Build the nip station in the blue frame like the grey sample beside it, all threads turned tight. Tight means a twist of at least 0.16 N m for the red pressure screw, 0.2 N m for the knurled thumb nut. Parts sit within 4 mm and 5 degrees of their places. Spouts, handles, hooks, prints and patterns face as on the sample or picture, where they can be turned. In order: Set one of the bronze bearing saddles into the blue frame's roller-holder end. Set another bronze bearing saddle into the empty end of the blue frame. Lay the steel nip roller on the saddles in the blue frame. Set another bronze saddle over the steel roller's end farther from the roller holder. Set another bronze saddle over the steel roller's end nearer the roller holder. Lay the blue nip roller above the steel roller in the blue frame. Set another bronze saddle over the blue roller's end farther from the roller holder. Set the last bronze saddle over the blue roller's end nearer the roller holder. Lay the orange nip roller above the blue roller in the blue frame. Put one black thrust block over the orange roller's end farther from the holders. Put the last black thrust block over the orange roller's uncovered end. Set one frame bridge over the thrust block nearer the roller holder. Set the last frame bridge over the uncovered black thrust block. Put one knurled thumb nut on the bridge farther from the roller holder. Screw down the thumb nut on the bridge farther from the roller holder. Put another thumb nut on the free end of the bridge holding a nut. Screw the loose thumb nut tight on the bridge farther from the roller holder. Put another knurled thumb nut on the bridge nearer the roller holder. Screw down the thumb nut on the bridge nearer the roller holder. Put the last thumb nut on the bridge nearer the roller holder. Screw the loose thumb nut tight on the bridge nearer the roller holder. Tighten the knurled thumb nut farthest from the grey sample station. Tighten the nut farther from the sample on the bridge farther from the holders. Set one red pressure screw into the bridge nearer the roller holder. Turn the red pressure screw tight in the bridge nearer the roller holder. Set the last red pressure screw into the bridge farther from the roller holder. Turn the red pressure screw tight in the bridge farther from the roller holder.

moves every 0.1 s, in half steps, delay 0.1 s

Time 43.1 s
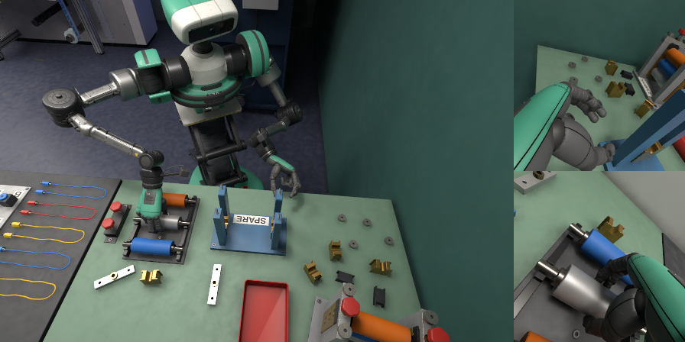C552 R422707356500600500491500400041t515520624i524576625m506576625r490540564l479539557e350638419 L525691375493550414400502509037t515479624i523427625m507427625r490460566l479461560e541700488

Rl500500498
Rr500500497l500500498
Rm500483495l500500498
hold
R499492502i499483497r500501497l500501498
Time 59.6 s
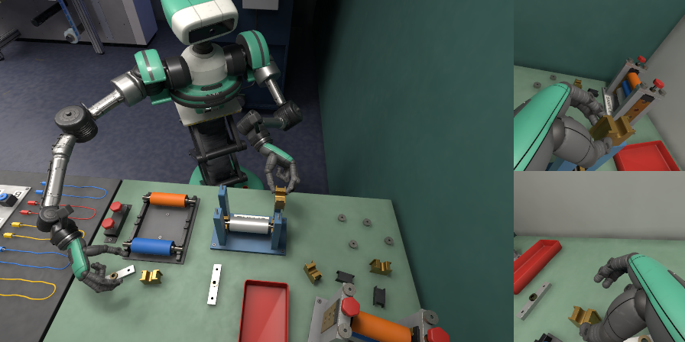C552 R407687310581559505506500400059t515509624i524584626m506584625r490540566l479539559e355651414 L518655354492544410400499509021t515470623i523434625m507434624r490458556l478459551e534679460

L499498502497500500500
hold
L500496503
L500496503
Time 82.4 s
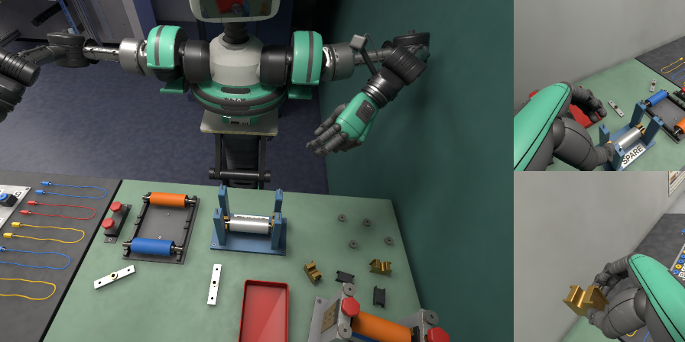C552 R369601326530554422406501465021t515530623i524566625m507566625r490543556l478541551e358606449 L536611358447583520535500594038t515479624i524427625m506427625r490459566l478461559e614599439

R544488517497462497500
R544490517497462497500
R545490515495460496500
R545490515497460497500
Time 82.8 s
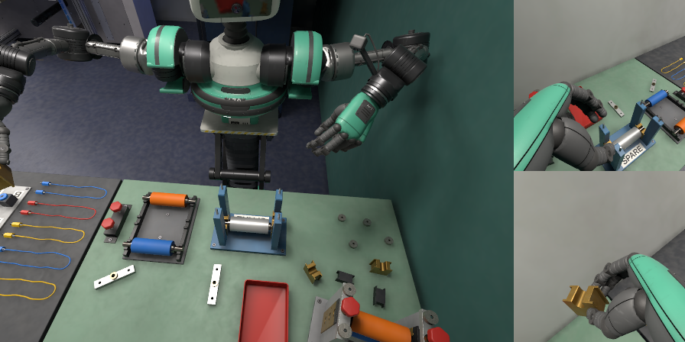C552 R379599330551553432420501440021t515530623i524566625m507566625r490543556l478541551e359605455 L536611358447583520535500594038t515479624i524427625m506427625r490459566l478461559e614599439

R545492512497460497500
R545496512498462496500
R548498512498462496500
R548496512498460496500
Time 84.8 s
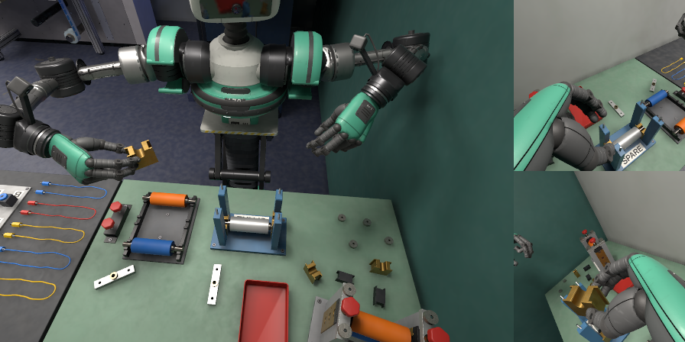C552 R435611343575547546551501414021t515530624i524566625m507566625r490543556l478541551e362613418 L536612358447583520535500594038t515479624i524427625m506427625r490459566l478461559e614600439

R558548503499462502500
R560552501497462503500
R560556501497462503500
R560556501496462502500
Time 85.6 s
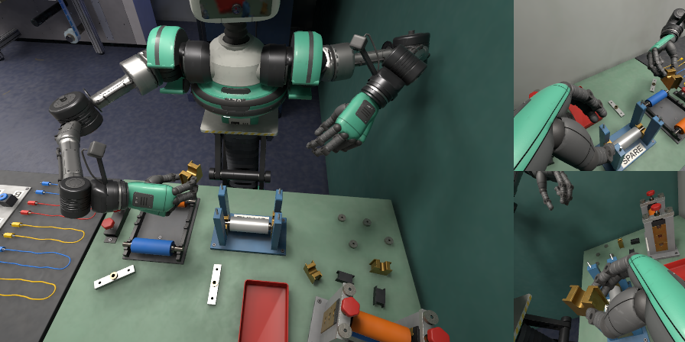C552 R457633345539551576589501454021t515530624i524566625m507566625r490543556l478541551e381622390 L536612358447583520535500594038t515479624i524427625m506427625r490459566l478461559e614600439

R553552503497468500500
R546544505497472500500
R540542506497474500500
R536540504497476500500
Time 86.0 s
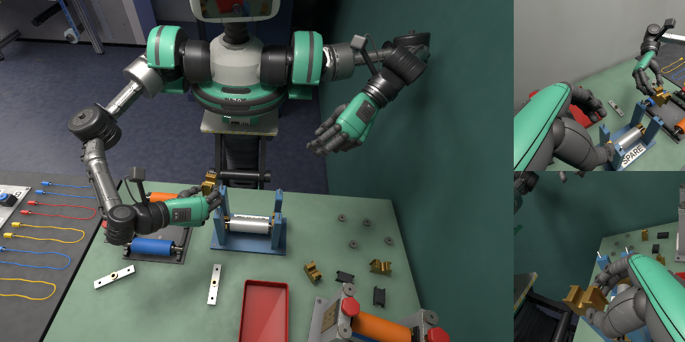C552 R469646346515554583598501481021t515530624i524566625m507566625r490543556l478541551e396626380 L536612358447583520535500594038t515479624i524427625m506427625r490459566l478461559e614600439

R527532502497482500500
R517524502498490499500
R507512501500496500500
hold
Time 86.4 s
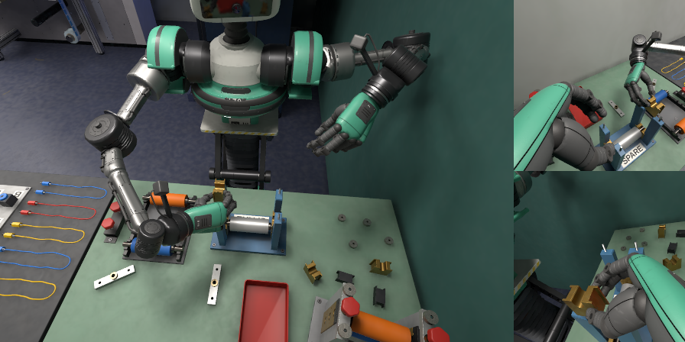C552 R475654346504556583600500495021t515530624i524566625m507566625r490543556l478541551e406629376 L536612358447583520535500594038t515479624i524427625m506427625r490459566l478461559e614599439

hold
R500496500500500500500
R500498500
R498502499503502500500
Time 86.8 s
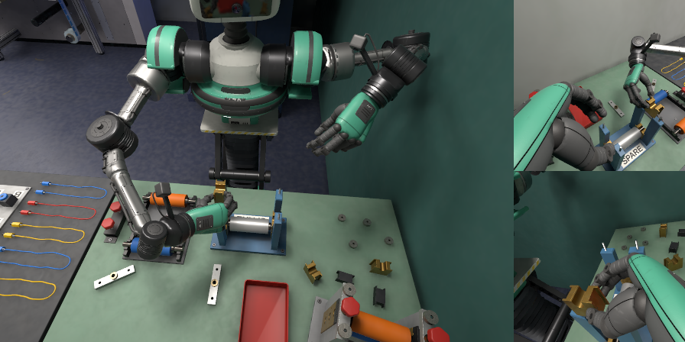C552 R475655346503556583600501495021t515530624i524566625m507566625r490543556l478541551e406629376 L536611358447583520535500594038t515479624i524427625m506427625r490459566l478461559e614599439

R497506497504504498500
R495508496504504498500
R494508498504502498500
R496508499504502498500
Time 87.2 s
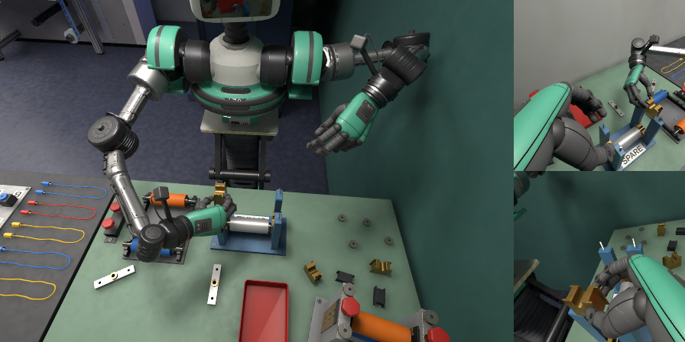C552 R474656346506553584600500493021t515530624i524566625m507566625r490543556l478541551e406630376 L536612358447583520535500594038t515479624i524427625m506427625r490459566l478461559e614599439

R497510497503502500500
R497510497503504500500
R497510500e497500500
R499508502e498496499
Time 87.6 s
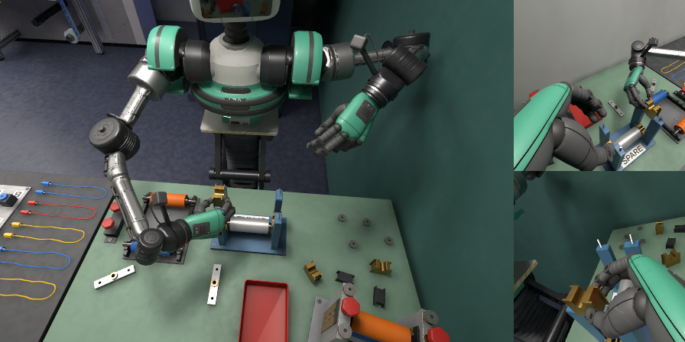C552 R474659345508551585600500491021t515530624i524566625m507566625r490543556l478541551e406631376 L536612358447583520535500594038t515479624i524427625m506427625r490459566l478461559e614599439

R500508500
R500506500
R500504503
hold
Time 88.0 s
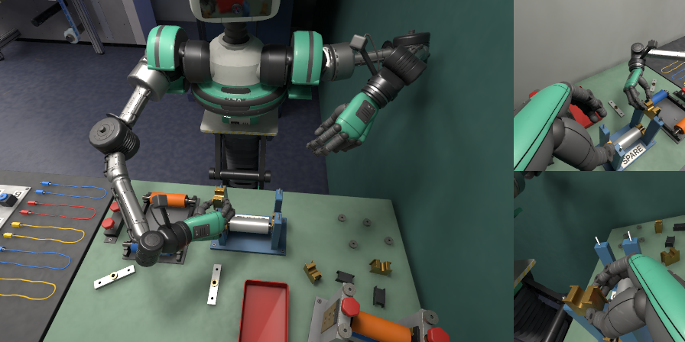C552 R474661345508551585600500491021t515530624i524566625m507566625r490543556l478541551e407631376 L536612358447583520535500594038t515479624i524427625m506427625r490459566l478461559e614599439

hold
hold
R500508500
R499520502
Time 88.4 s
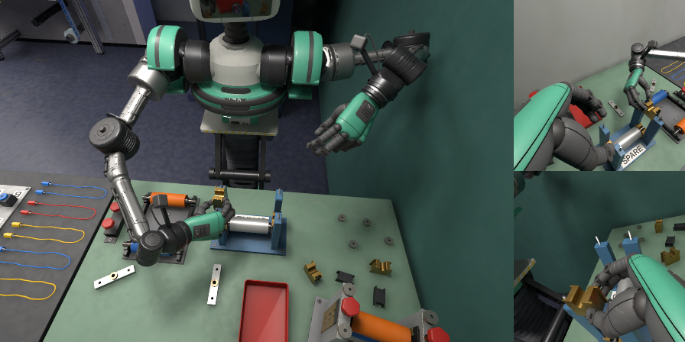C552 R474661345508552585600500491021t515530624i524566625m507566625r490543556l478541551e406631376 L536612358447583520535500594038t515479624i524427625m506427625r490459566l478461559e614599439

R500542503
R500562503
R500578503
R500584503
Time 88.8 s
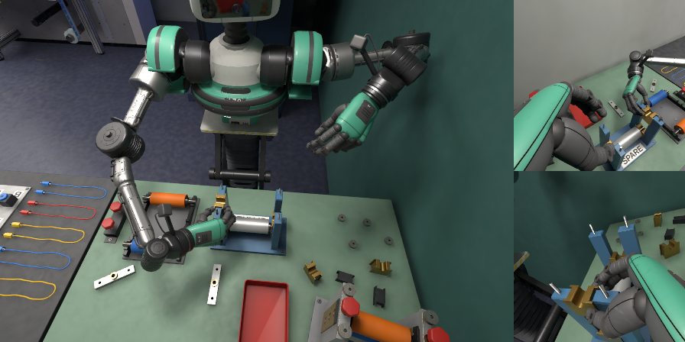C552 R474672345508551585600500491021t515530624i524566625m507566625r490543556l478541551e409635377 L536612358447583520535500594038t515479624i524427625m506427625r490459566l478461559e614599439

R500574503
R499556504
R499536504
R500522503
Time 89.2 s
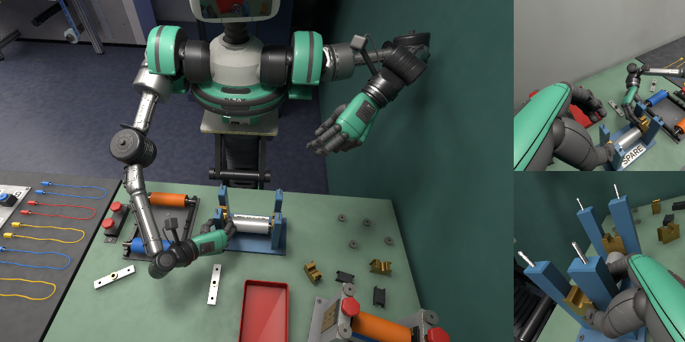C552 R474687345508551586600500491021t515530624i524566625m507566625r490543556l478541551e415641377 L536612358447583520535500594038t515479624i524427625m506427625r490459566l478461559e614599439

R500514503
R500508503
R499504504
hold
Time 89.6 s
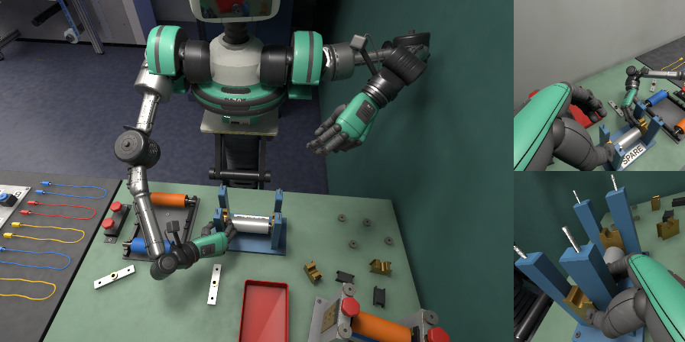C552 R474690345508551585600500491021t515530624i524566625m507566625r490543556l478541551e418642378 L536612358447583520535500594038t515479624i524427625m506427625r490459566l478461559e614599439

hold
R500498500
hold
hold
hold
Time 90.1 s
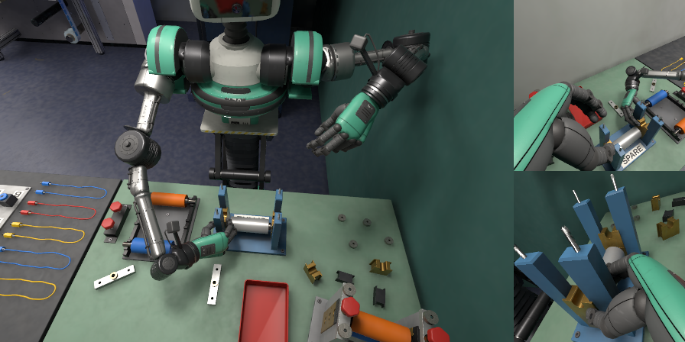C552 R474690345508551585600500491021t515530624i524566625m507566625r490543556l478541551e418642377 L536612358447583520535500594038t515479624i524427625m506427625r490459566l478461559e614599439

R500498500
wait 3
R500500500t504522492i499488496m499489496
Rt501507498i500497499m499497499
Rt500499500i500501500m500501500
Rt500499500i499501500m500501500
Rt500499500i499502500m501502500
Rt500498500i500502500m500502500
Rt500493500i500506500m500506500r500499502l500499501
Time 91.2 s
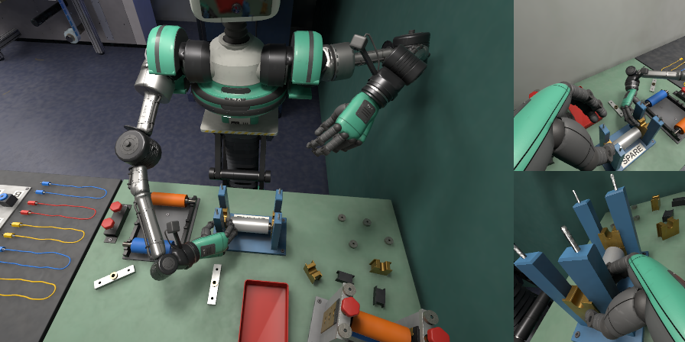C552 R474690345508551585600500491026t515527624i524568625m507568625r490543556l478541551e418642377 L536611358447583520535500594038t515479624i524427625m506427625r490459566l478461559e614599439

Rt500493500i500505500r500498503
Ri500503500m500503500r500497505l501498505
Rt500498500r500499506l501499504
R499496502r500500504
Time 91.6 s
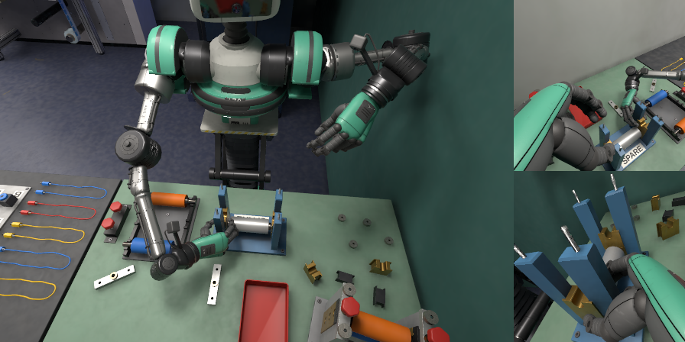C552 R474690345508551585600500491038t515520624i524573625m506573625r490541560l479540554e418642377 L536611358447583520535500594038t515479624i524427625m506427625r490459566l478461559e614599439

R500486503r500501503l500500502
R500472503r500500502
R498446499r500500502l500500502
R500422497
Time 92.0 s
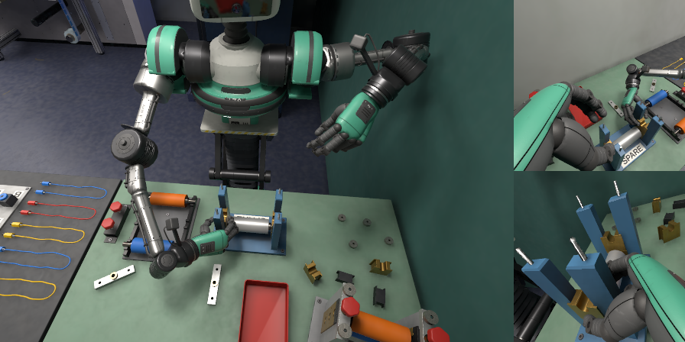C552 R474685345508551585600500491038t515520624i524573625m506573625r490541564l478539557e416642378 L536612358447583520535500594038t515479624i524427625m506427625r490459566l478461559e614599439

R500404497r500499501l500500502
R500394497r500499501e471460494
R498390496e475454492
R494396495500504500500t500497501i500504500m500504500e473462498
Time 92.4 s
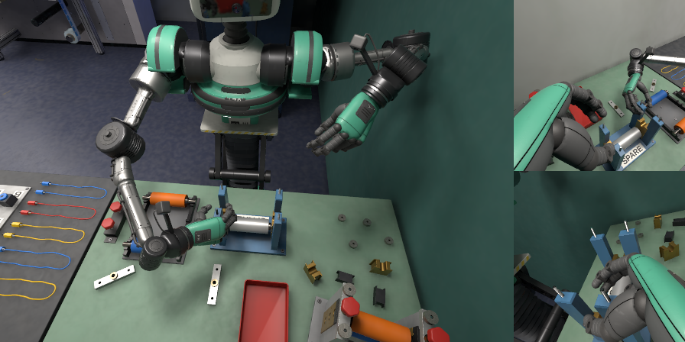C552 R474664344508552585600500491038t515520624i524573625m506573625r490540566l478539559e409635377 L536611358447583520535500594038t515479624i524427625m506427625r490459566l478461559e614599439

R478424494492516501500t500491501i500509500m500510500e447472512
R466452494483526501500t500487500i500513500m500514500e425478528
R457476495482530503500i500510500m500510500
R454490495480532504500
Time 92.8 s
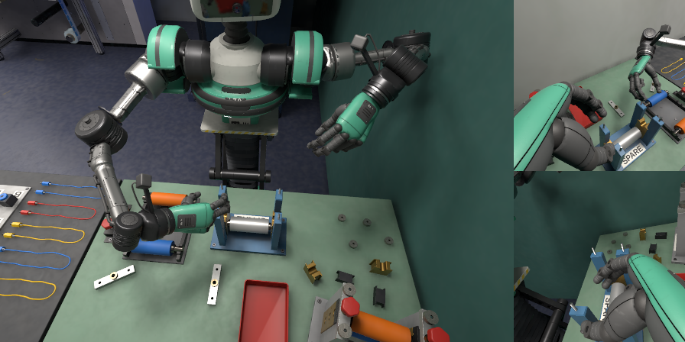C552 R469649343518559579597500478059t515510625i524584626m506584626r490540566l478539559e398628380 L536611358447582520535500594038t515479624i524427625m506427625r490459566l478461559e614599439

R457498495481532507500
R459502496482532508500
R460506497482532508500
R459508496481530510500
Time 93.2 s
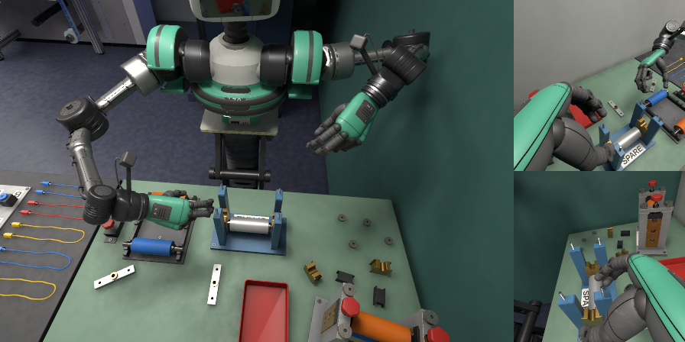C552 R461650342531569565590500457065t515507624i524587625m507587625r490540566l478539559e382626390 L536611358447583520535500594038t515479624i524427625m506427625r490459566l478461559e614599439

R459512496482530511500
R460518497484532513500
R461524496484532513500
R461526496483530514500
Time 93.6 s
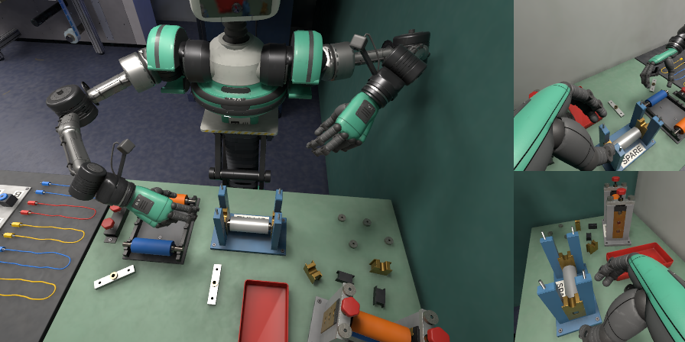C552 R452653340538581545576500435065t515507624i524587625m507587625r490540566l478539559e371624402 L536611358447583520535500594038t515479624i524427625m506427625r490459566l478461559e614599439

R461530496484530515500
R463532497487532515500
R462536499488532516500
R461538496489532519500
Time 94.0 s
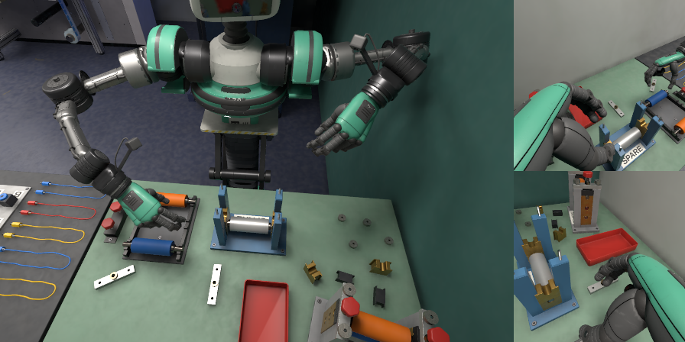C552 R443661339537589526558500419065t515507624i524587625m507587625r490540566l478539559e365621413 L536611358447583520535500594038t515479624i524427625m506427625r490459566l478461559e614599439

R461540496489530519500
R464544496490530518500
R464546496491532519500
R464546496493532520500
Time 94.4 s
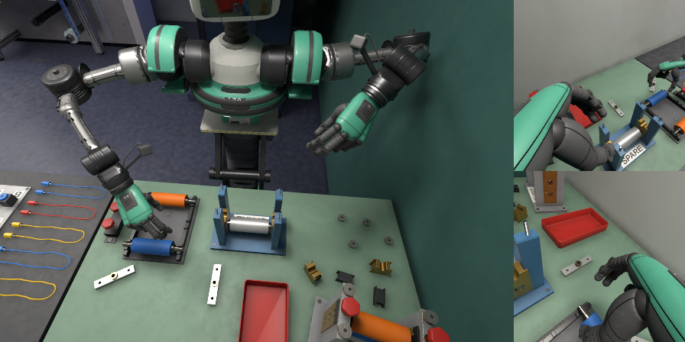C552 R435670337528595511538500407065t515507624i524587625m506587625r490540566l478539559e362620421 L536611358447583520535500594038t515479624i524427625m506427625r490459566l478461559e614599439

R464546496494532522500
R463548494494532522500
R464550493496532523500e502504491
R466552494497530521500
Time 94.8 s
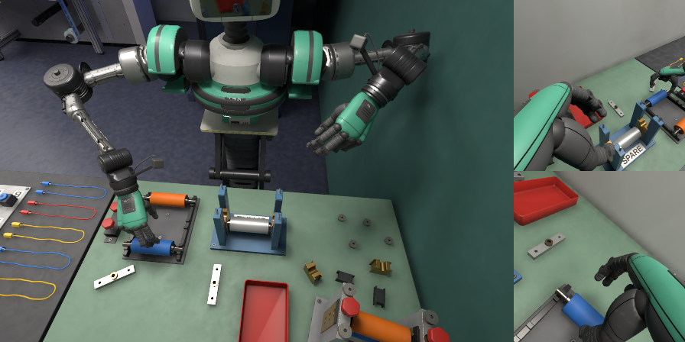C552 R426681336515599503514500401065t515507624i524587625m506587625r490540566l478539559e361621423 L536611358447583520535500594038t515479624i524427625m506427625r490459566l478461559e614599439

R470544492497526519500
R476538495500522516500
R481528497500518513500
R486520498501512508500
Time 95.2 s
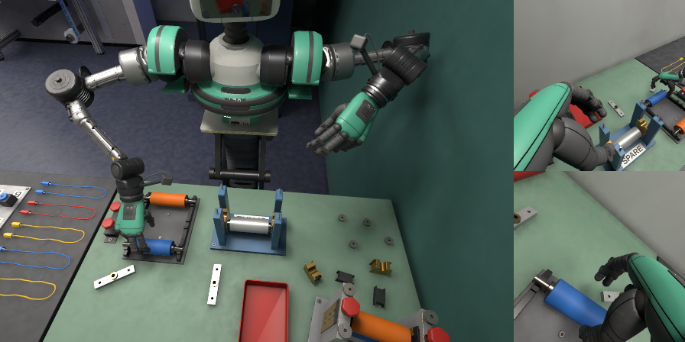C552 R420690334503600500495500400065t515507624i524587625m506587625r490540566l478539559e362623420 L536611358447583520535500594038t515479624i524427625m506427625r490459566l478461559e614600439

hold
hold
R500500500499500502500
R501508498
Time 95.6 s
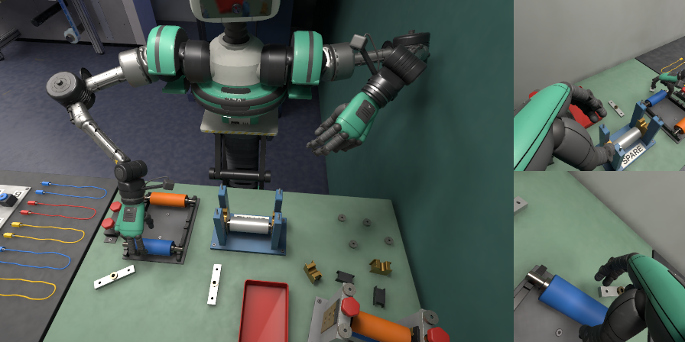C552 R418692334500600500492500400065t515507624i524587625m506587625r490540566l478539559e363624419 L536611358447583520535500594038t515479624i524427625m506427625r490459566l478461559e614600439

R504520498500502500500
R505532497
R505542497500502500500
R504544498
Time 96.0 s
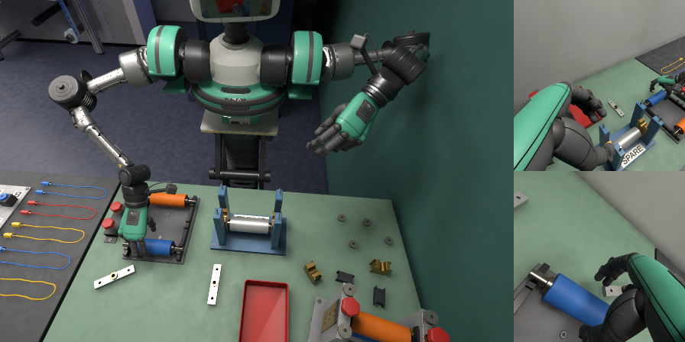C552 R419697334500600500491500400065t515507624i524587625m506587625r490540566l478539559e364626417 L536611358447583520535500594038t515479624i524427625m506427625r490459566l478461559e614600439

R503542500t500505500i500498500m500497500
R500532500i500499500m500498500
R500524500t501516499i499493500m500493499r500500498l501500499
R500512500t500501500i500496500m500497500r500500501l501500500
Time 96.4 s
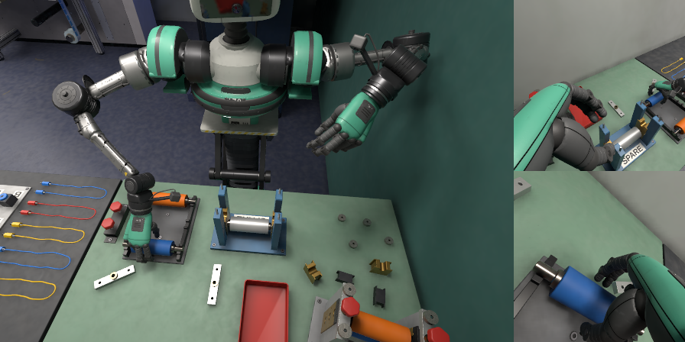C552 R419706333500600500490500400059t515511624i524586625m506585625r490540566l478539559e365630415 L536611358447583520535500594038t515479624i524427625m506427625r490459566l478461559e614600439

Rt500509499i500495499m500494499r500500499l501500499
Rt499494501i500501500m500501501r500500501l500500501
Rt500500501i500498500m500498500
Rt500498500i500493500m500493500
Ri500488500m500488500
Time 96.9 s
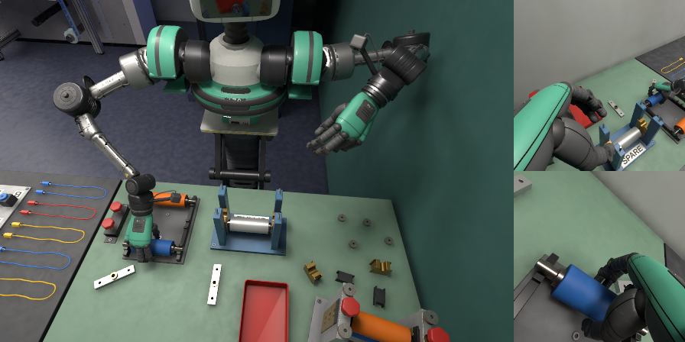C552 R419707333500600500490500400052t515514625i523581625m506581625r490540566l479539559e366630415 L536611358447583520535500594038t515479624i524427625m506427625r490459566l478461559e614600439

Ri500488500m500489500
Rt500509499i500499500m500499499r500500499l500500499
Rt501522497i499495498m499495497r500500497l500500497
Rt503534492i498490497m499490495
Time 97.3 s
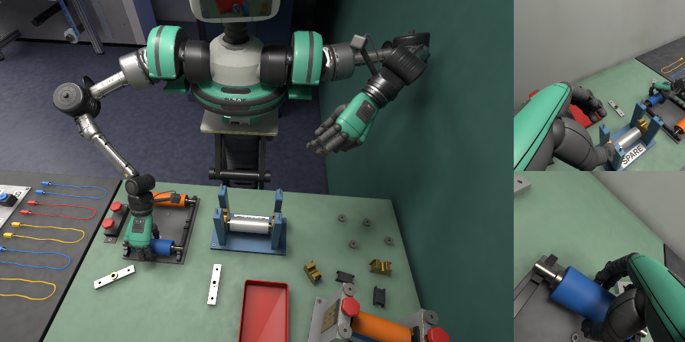C552 R419707333500600500490500400043t515514624i524572626m507572626r490540566l479539560e366630415 L536612358447583520535500594038t515479624i524427625m506427625r490459566l478461559e614600439

Rt503533491i498486496m499486495r500500497l501500497
Rt503533490i499482496m500482495r500500497l501501498
Rt503533490r500500497l501501498
Rr500500497l500500498
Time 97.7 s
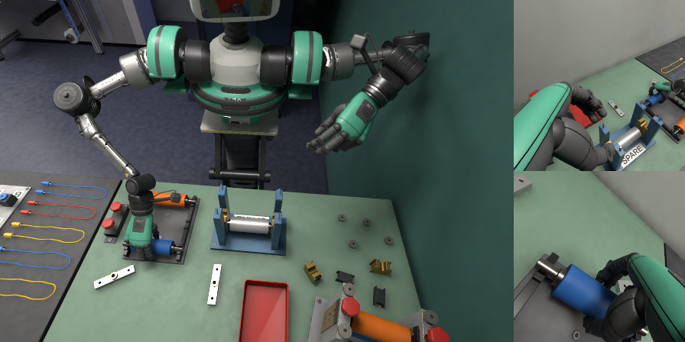C552 R419707334500600500490500400040t515519624i523574625m506574625r490540562l479540556e366630415 L536611358447583520535500594038t515479624i524427625m506427625r490459566l478461559e614600439

Ri498483496r500500497l500500498
hold
R500498500t503534489r500501498l500501498
R500488500
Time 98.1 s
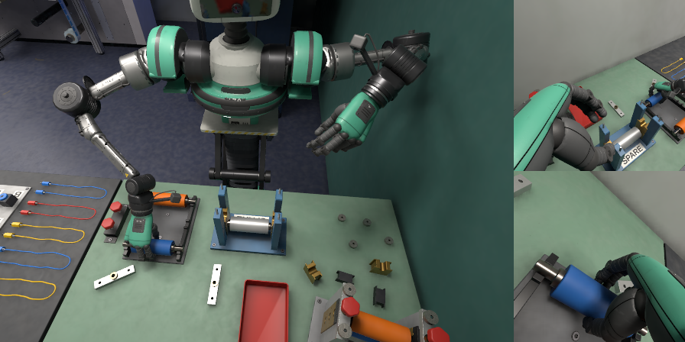C552 R419707333500600500490500400040t515519624i524573625m507573625r490540559l479540553e366630415 L536611358447583520535500594038t515479624i524427625m506427625r490459566l478461559e614600439

R500474500
R501458498r499501499l500501499
R504450501
R507442501
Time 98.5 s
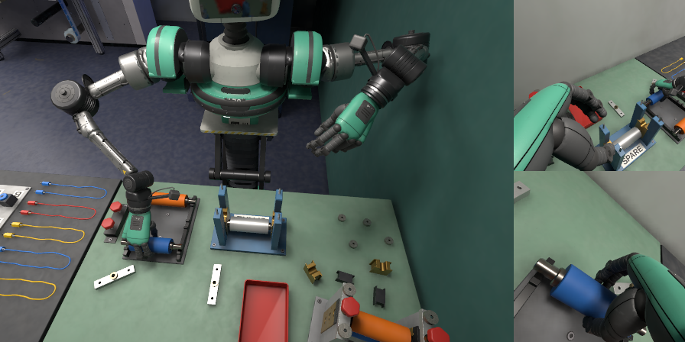C552 R419701333500600500490500400040t515519624i524573625m507574625r490541557l478541552e365629416 L536611358447583520535500594038t515479624i524427625m506427625r490459566l478461559e614600439

R509442502m499483494r500501499l500500499
R511438502
R511432502
R516416503e498476496
